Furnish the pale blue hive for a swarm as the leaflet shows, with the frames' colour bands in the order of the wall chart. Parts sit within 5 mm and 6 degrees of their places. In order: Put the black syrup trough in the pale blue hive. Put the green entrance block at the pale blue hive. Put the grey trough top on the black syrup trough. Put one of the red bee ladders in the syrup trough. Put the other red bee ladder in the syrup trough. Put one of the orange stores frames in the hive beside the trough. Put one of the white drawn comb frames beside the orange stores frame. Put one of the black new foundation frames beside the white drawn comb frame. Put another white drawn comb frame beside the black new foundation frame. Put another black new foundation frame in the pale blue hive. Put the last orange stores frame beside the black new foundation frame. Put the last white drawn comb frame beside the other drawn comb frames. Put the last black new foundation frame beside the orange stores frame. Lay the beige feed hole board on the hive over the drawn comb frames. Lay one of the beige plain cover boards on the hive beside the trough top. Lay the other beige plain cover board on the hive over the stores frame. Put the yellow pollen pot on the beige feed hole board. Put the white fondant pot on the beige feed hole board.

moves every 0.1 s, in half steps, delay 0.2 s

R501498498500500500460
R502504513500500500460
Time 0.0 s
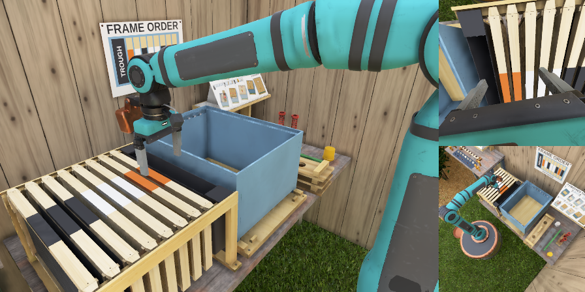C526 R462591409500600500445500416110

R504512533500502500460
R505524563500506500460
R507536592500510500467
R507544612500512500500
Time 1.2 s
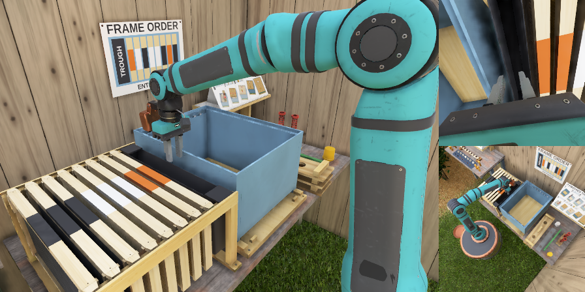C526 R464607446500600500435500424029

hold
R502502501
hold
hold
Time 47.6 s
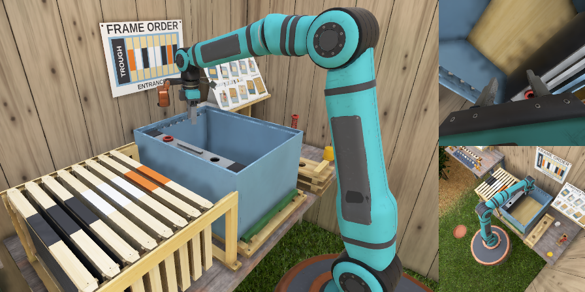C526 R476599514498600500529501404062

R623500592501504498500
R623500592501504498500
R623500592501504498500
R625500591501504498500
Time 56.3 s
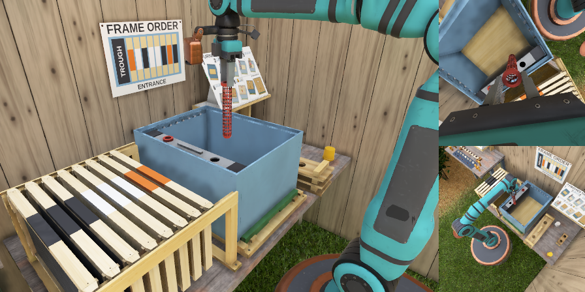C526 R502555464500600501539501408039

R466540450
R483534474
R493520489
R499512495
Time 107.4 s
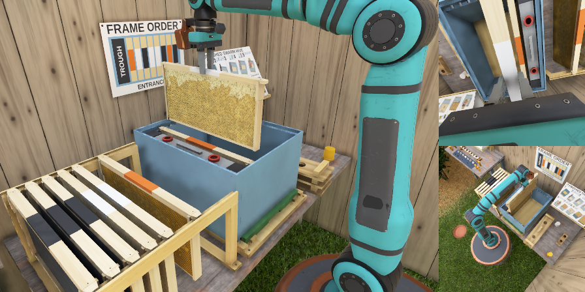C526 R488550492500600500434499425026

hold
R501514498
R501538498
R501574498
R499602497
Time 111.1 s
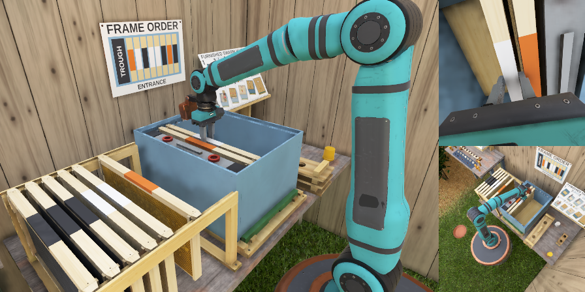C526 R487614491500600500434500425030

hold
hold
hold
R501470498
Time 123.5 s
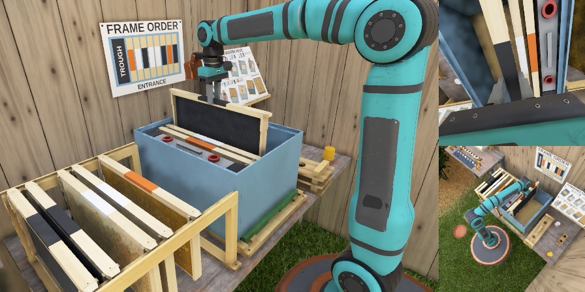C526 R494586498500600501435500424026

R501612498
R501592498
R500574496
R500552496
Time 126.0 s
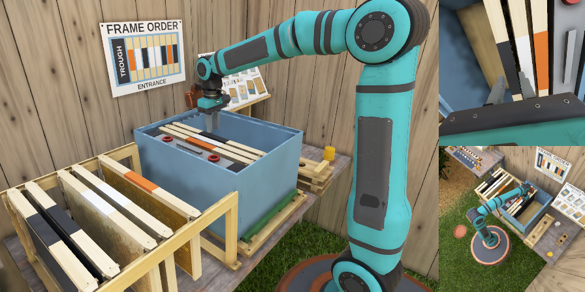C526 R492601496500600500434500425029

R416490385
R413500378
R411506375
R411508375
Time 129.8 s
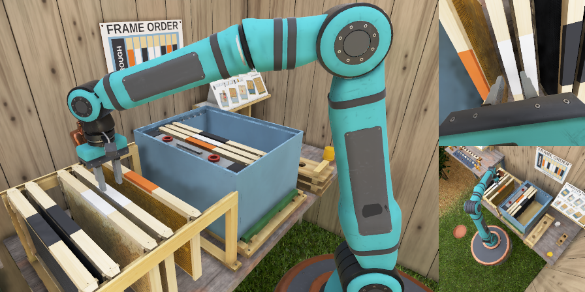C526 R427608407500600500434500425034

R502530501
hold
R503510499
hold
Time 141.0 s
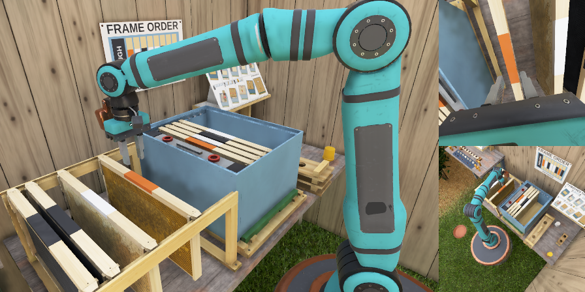C526 R434598420501600500434501425034

R404506375
R405510376
R409514378
R420520391
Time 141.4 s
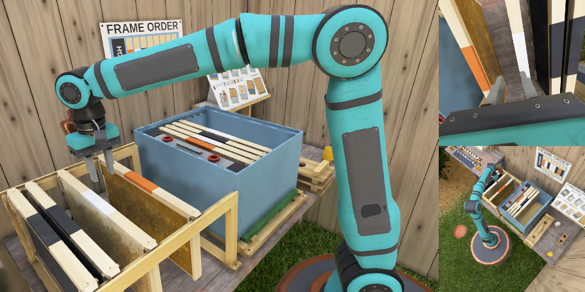C526 R419599401501600500434501425034

R434526411
R458526441
R477524468
R492516486
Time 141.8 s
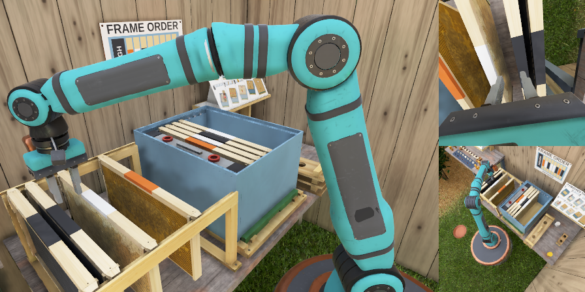C526 R407602385501600500434501425034

R498510496
hold
hold
hold
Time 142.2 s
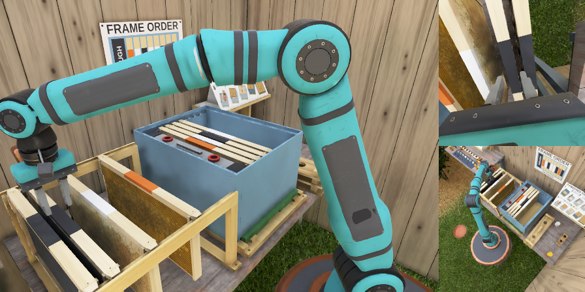C526 R405605382500600500434500425034

hold
hold
hold
R505496503
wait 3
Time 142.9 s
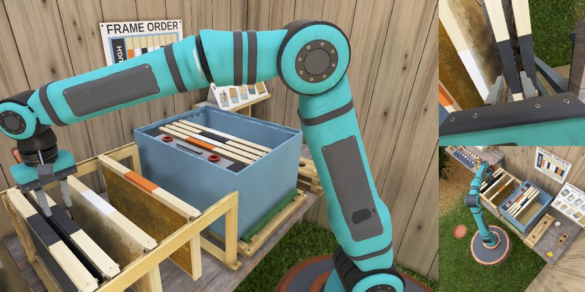C526 R405606382500600500434500425034

hold
R503514502
R506532501502500501500
R506544501
R506544501
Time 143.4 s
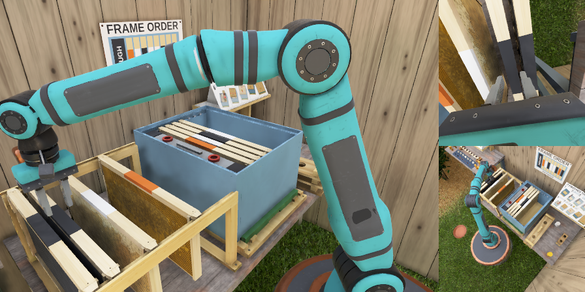C526 R405607382500600500434500425034

R503536502
R503530502
R502520501
hold
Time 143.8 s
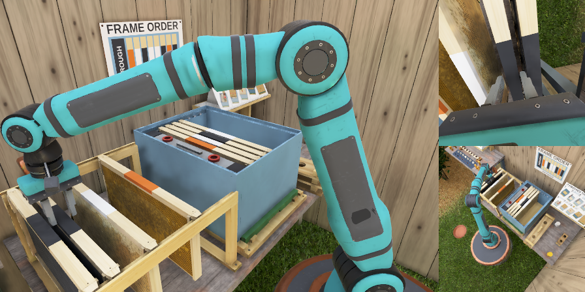C526 R405614382500600501434501425034

hold
R503498499500500500481
hold
hold
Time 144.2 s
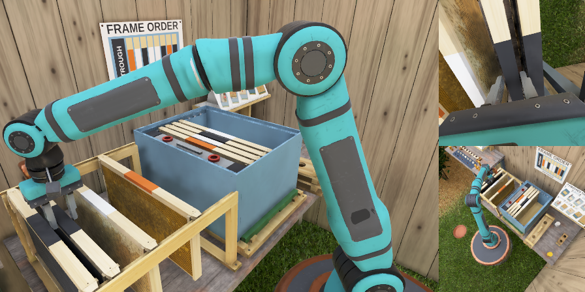C526 R405616382500600501434500425030

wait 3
R502468501
R502436501
R502394501
R503360502
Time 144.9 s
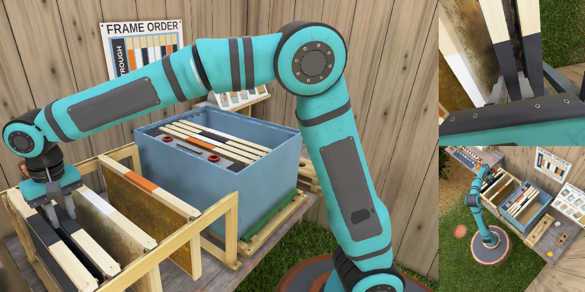C526 R405613382501600501434501425026

R502344501
R502338501
R502340501
R503340499
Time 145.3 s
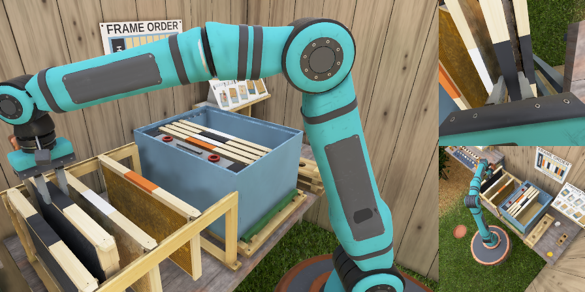C526 R405592382501600501434501425026

R504340500
R509342505
R523358527
R543378553
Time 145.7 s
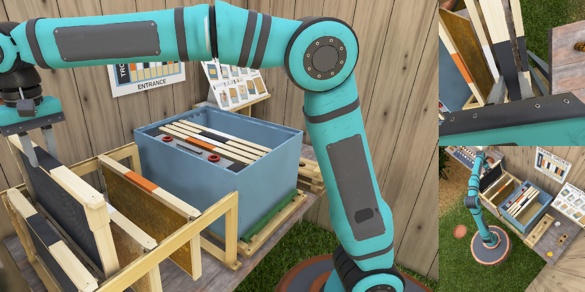C526 R405568382501600501434501425026

R568406583
R584430602
R595452615
R599468620
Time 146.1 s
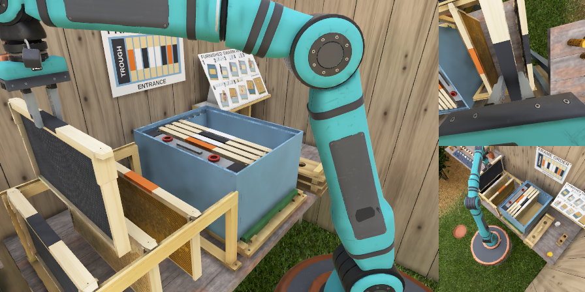C526 R413552392500600500434500425026

R600476622
R602482623
R601484625
R601484625
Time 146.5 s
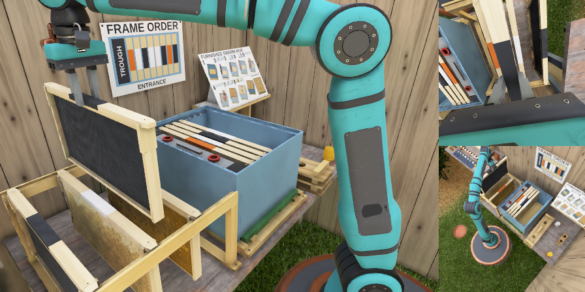C526 R428548411500600500434500425026

R601486625
R602488623
R601488625
R603488626
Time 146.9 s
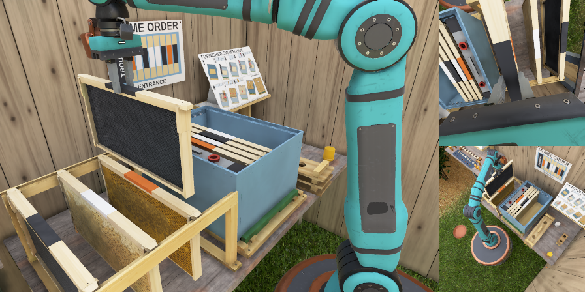C526 R443547430500600500434500425026

R601490625
R603492626
R602492623
R601494625
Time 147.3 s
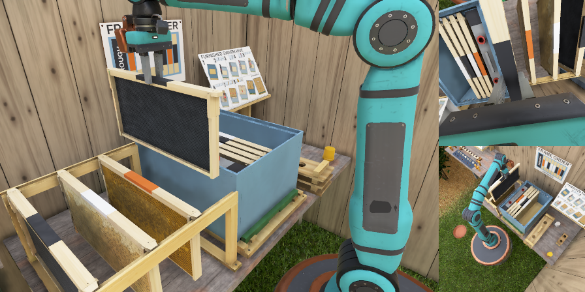C526 R458546449500600500434500425026

R601496625
R601500625
R601502625
R599502624
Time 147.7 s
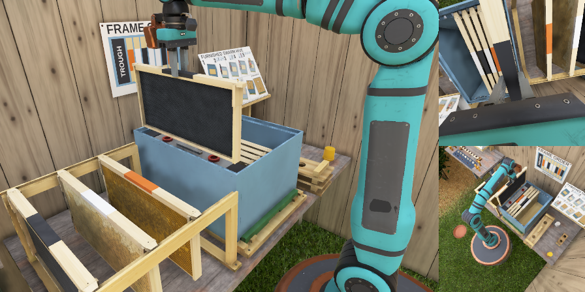C526 R473546469500600500434500425026

R599502624
R599502624502500501500
R601502625
R601500625
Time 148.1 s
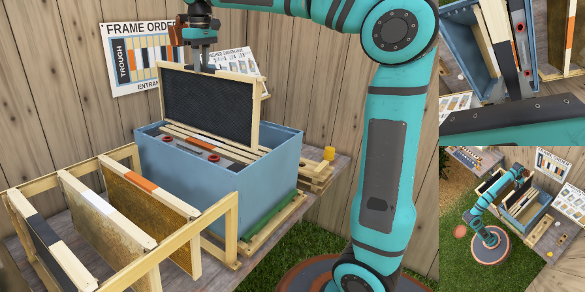C526 R488546488500600500434500425026

R600500627
R598498626
R598498626
R596498622
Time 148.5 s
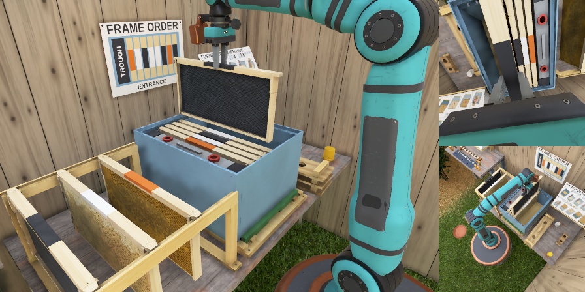C526 R504547507499600501435500424026

R587502610500502500500
R573506593
R553508565498502499500
R534508541
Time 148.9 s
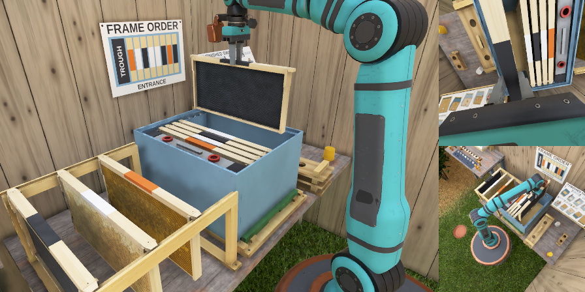C526 R517548525499600500434500425026

R519506520
R508502509
hold
hold
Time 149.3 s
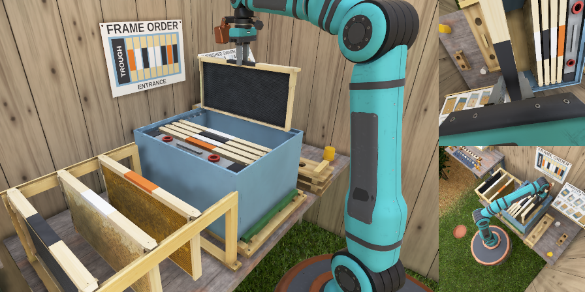C526 R522550530499600500434499425026

R501496498
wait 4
R500494493
R498494492
hold
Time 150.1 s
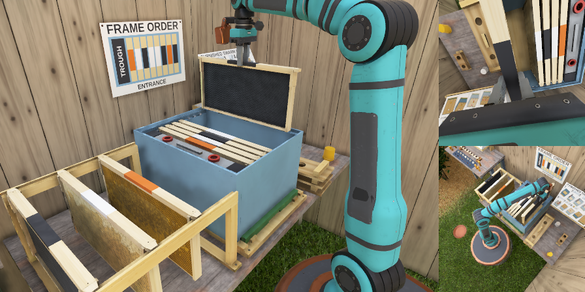C526 R522550531500600500434499425026

hold
hold
R501516498
R501538498
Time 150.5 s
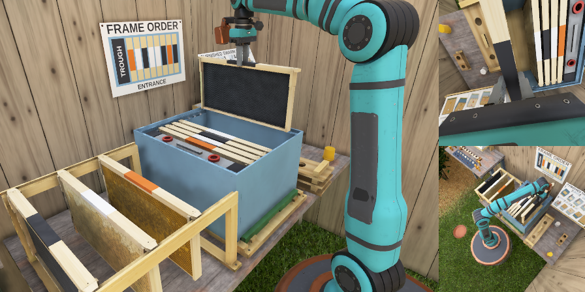C526 R521550530500600500434499425026

R501574498
R502600497
R504618498
R503628499
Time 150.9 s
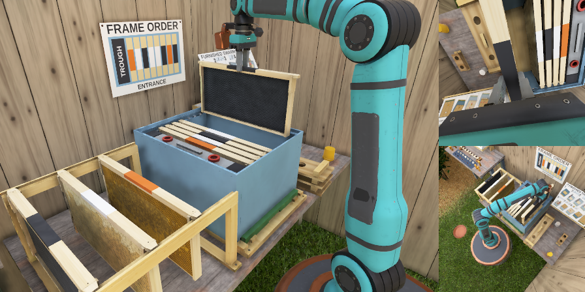C526 R521559530499600500434500425026

R503632499500498500500
R501634498
R501634498
R502632497501500498500
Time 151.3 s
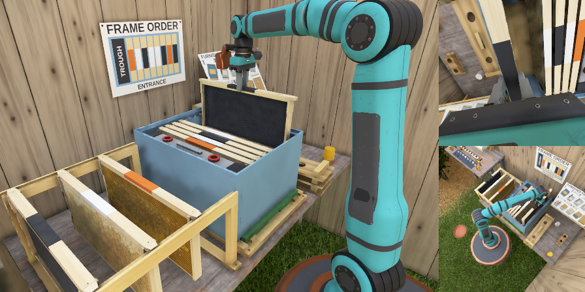C526 R522580531499600500434500425026

R504622498
R502610497
R502592497
R501574498
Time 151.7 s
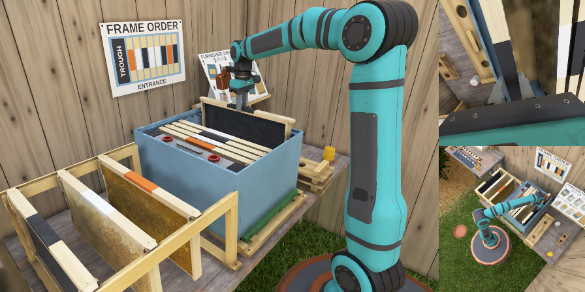C526 R522602531500600501434500425026

R503552499
R504532500
R504518500
R503510499
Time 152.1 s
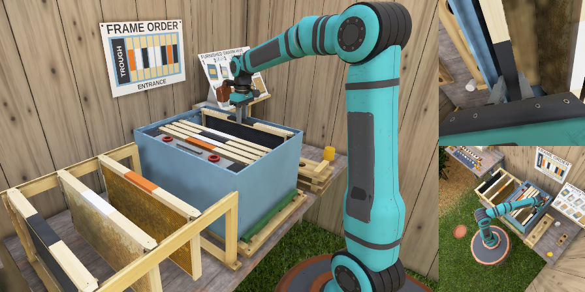C526 R522611531500600500434500425026

R501506498
R501504498500500500510
R499500497500500500503
hold
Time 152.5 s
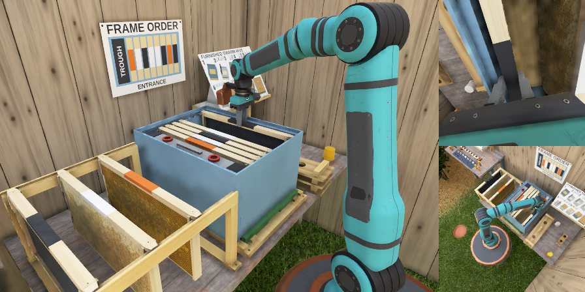C526 R522613531500600500434500425033

hold
hold
hold
hold
R501472498
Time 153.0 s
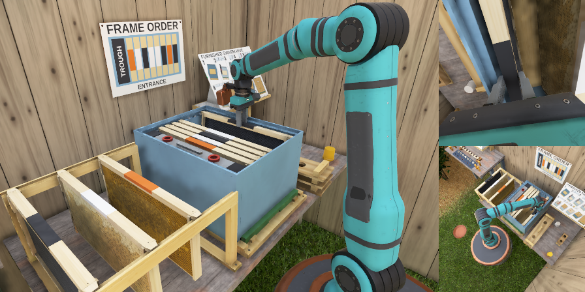C526 R522613531500600500434500425029

R501444498
R497414494
R491400483
R470416455
R447444428500500500505
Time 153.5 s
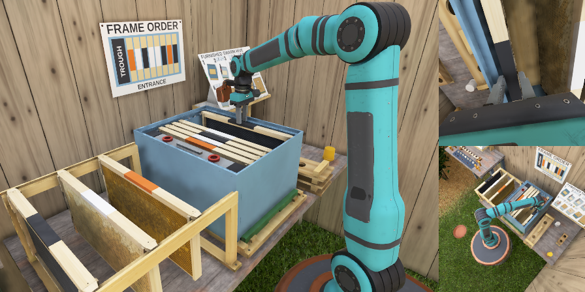C526 R522605531500600500434500425029

R426470400
R415486384
R410496379
R410500376
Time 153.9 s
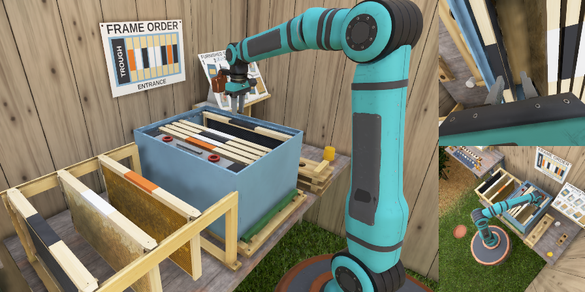C526 R514597521500600500434500425034

R410504376
R408504375
R408504375
R408506375
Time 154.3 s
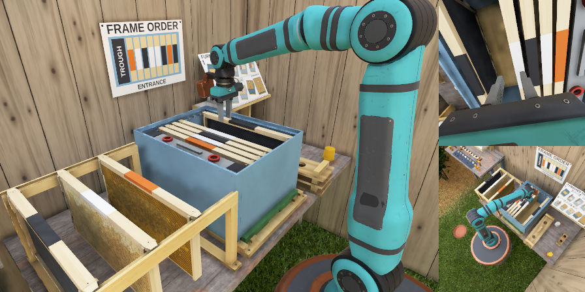C526 R500597502500600501434501425034

R408506375
R410506376
R408506375
R407506377
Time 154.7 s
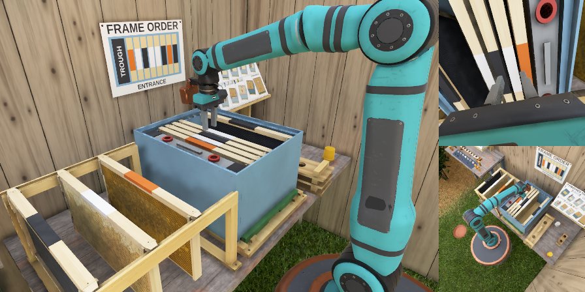C526 R486598483500600501434501425034

R407508377
R409508378
R410508376
R410510376
